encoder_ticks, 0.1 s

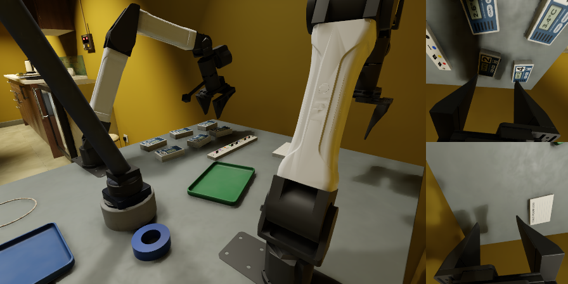R joints 0 24 75 80 87 1, 398 -292 922, 1 5 -100, 3 100 5, 75. L joints 18 25 81 54 94 5, 465 174 884, 33 -4 -94, 21 98 3, 75. Camera -170 -369 1094, 71 60 -36, 64 -77 -4
2046,2320,2905,2958,3042,2064,75,2256,2338,2975,2662,3115,2106,75

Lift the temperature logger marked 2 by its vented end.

2046,2320,2905,2958,3043,2064,75,2291,2357,2975,2607,3121,2106,75
